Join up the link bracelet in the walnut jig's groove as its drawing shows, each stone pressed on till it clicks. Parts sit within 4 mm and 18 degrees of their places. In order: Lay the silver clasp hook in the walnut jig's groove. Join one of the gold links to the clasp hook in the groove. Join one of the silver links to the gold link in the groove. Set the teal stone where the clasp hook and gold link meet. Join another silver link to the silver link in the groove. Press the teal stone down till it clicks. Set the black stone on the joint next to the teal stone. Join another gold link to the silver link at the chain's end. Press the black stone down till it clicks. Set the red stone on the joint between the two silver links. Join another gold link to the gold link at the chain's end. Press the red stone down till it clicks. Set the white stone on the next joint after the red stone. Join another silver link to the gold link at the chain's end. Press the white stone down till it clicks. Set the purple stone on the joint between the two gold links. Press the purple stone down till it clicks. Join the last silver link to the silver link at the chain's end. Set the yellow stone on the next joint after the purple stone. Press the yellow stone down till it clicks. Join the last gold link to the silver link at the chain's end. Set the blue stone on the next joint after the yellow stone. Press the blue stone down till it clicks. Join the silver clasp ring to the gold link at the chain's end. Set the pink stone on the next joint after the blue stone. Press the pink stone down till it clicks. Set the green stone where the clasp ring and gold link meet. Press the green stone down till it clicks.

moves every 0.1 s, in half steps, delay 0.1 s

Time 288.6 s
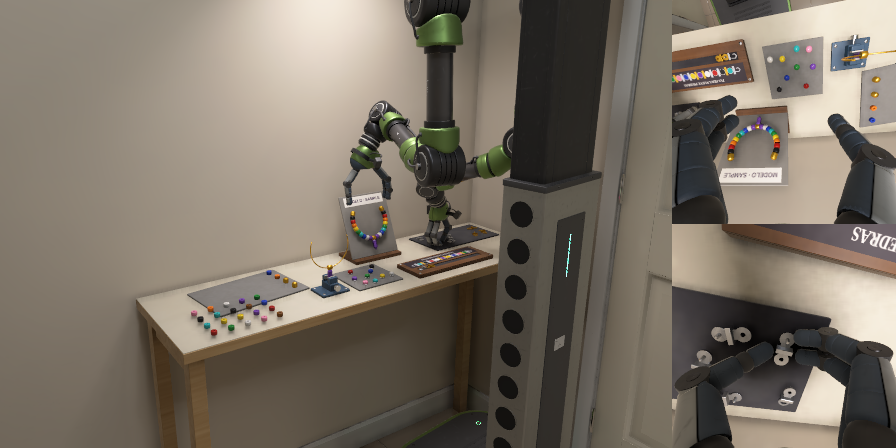C516 R590668754503600495436498423020t500481629i512518630m488518631e640572700 L526609689507600500406507466100t500559646i512442647m488442647e565571615

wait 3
R501502498t500505500i500495500m500495499
R501504498
Rt500502500i500499500m500498500
Rt500502499i500499499m500498499
Rt500502499i500499499
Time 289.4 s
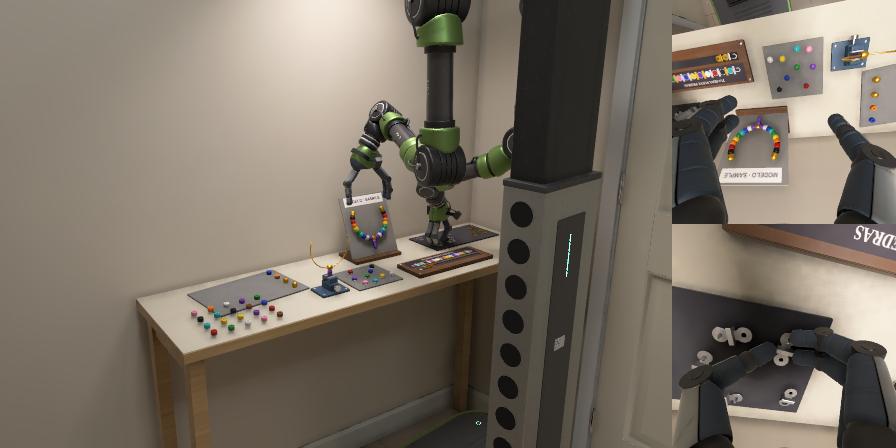C516 R590669754503600495436498423014t500484629i512514630m488515630e640571700 L526609689507600500406507466100t500559646i512442647m488442647e565571615

Rm500498499
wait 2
R501498498
R501492498
R501484498
R501476498
R501474498m500498499
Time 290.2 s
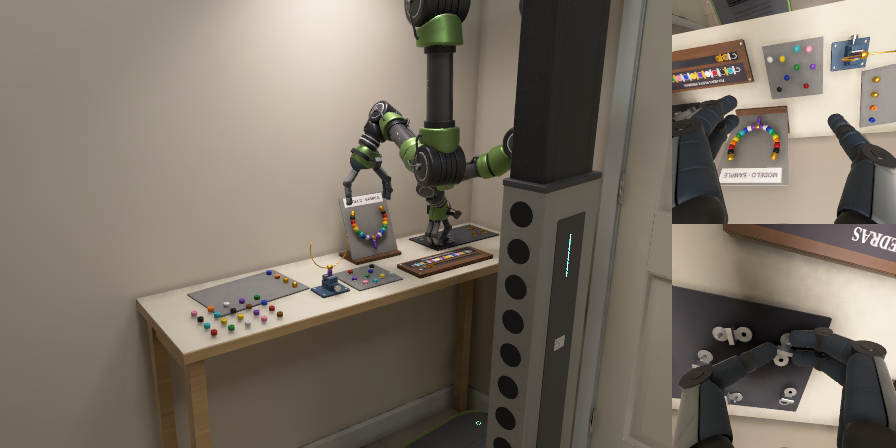C516 R590667754503600495436498423013t500484629i512513630m488515630e641572699 L525609689507600500406507466100t500559646i512442647m488442647e565571615

R501474498
R501478498
R501484498
R500490500
hold
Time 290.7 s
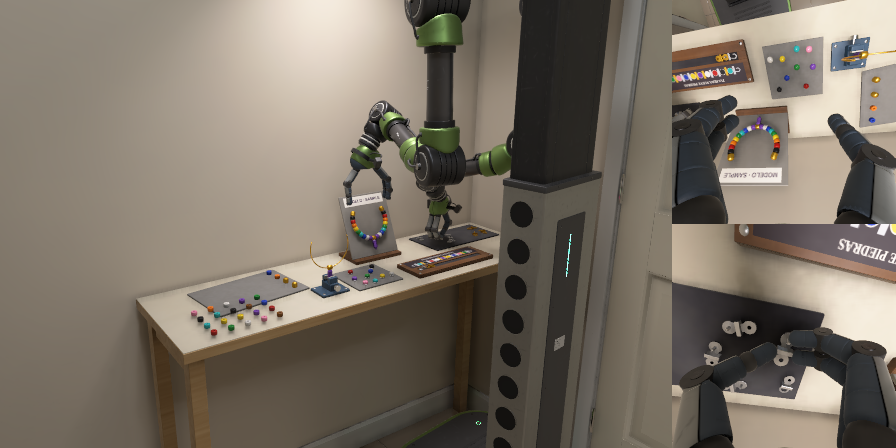C516 R590663754503600495436498423013t500484629i512513630m488515630e642572698 L526609689507600500406507466100t500559646i512442647m488442647e565571615

hold
R501498498
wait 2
R499494494500496500500 L501498498t500497500i500503500m500503500
R499490489500490500500 L503498497500502500500t500489500i500511500m500511500
R498486475500478500500 L504504493502508501500t500489500
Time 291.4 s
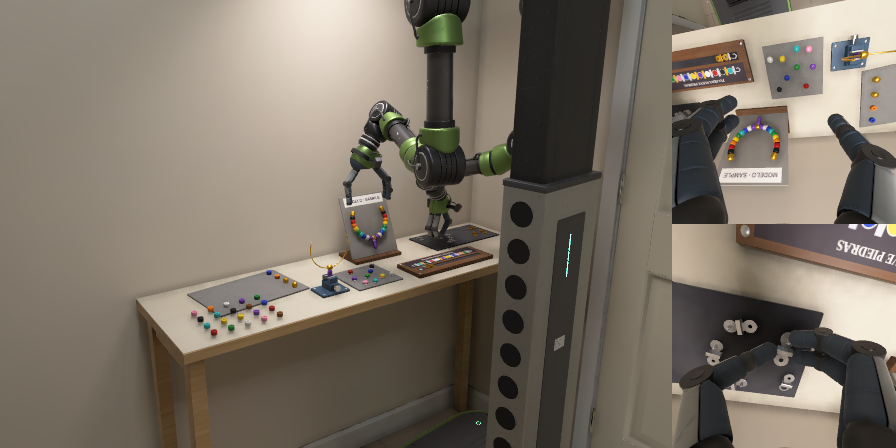C516 R590662754503600495436498423013t500484629i512513630m488515630e643572698 L526609689507600500406507466099t500558646i512442647m488442647e565571615

R496484458502462501500 L505512488502512501500t500489499i500511500m500511500
R493484437502442501500 L506524484504518501500t500489492i500511493m500511493
R490484421500428500500 L507532480504522501500t500488488i500511490m500511490
R488488412500418500500 L508540478504526501500t500488486i500512485m500512485
R488490409500414500500 L508544478504526501500t500489490i500511489m500511489
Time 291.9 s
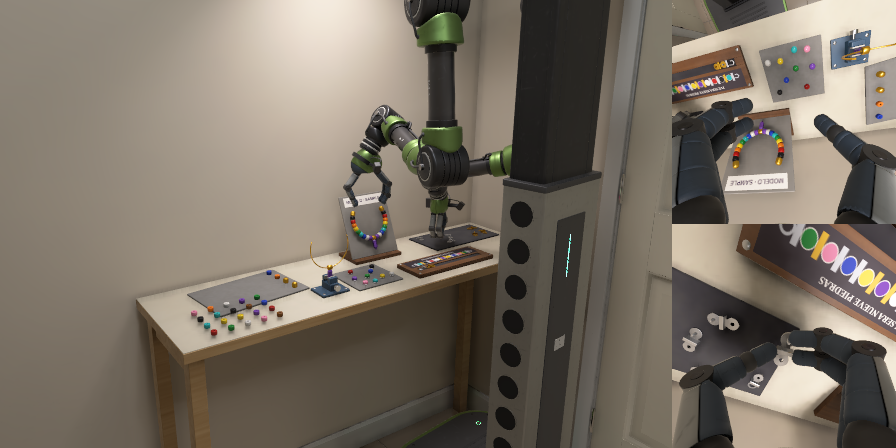C516 R589659744504600497464498407013t500484629i512513630m488515630e652572692 L526613687507600501403507475061t500540639i512461641m488461641e566571610

R487494406500412500500 L508546478506526502500t500489495i500511494m500511494
R487498406499412502500 L508546478506528502500t500490498i500510498m500510498
R489502404499412502500 L506548477506528502500t500494499i500511499m500511499
R487506406499414502500 L506550477504528501500t500495500i500505500m500505500
R487508406499414502500 L506552477506526499500i500502500m500502500
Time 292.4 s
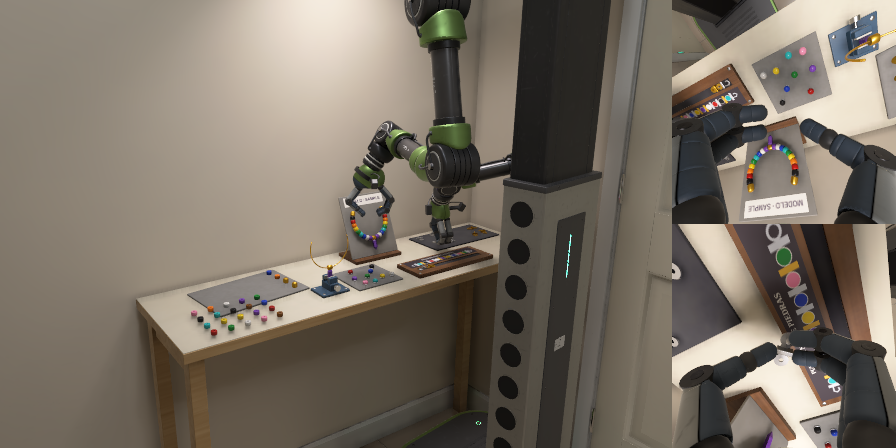C516 R586658722506600501535499406013t500484629i512513630m488515630e668569692 L528624682506600503400506498027t500524629i512479631m488479631e571567598

R486512410497418500500 L508552478506526499500t500497499i500501499m500501499
R490514421497428500500 L508554478507526501500t500497500i500502500m500502500
R490514437497442500500 L508556478507528501500t500498499
R495516456499460502500 L506558477506528499500t500498499i500502500m500502500
R498514475499476502500 L505560478506526499500t500499500i500501500m500501500
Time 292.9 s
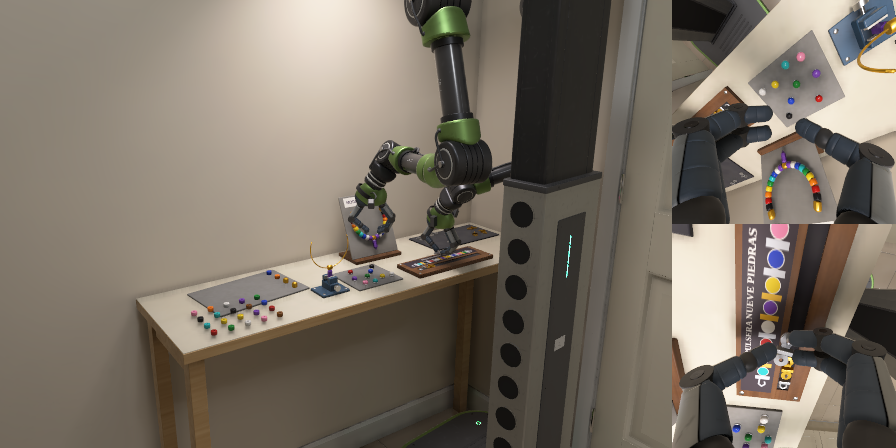C516 R583660706505600504577498436013t500484629i512513630m488515630e672568696 L529635678507600506402506517021t500520629i512481630m488481630e574565592

L505562478506526499500t500500501
R500504497 L506562477506526499500
L507562480506526499500
L507562480506526499500
L505556481504524498500
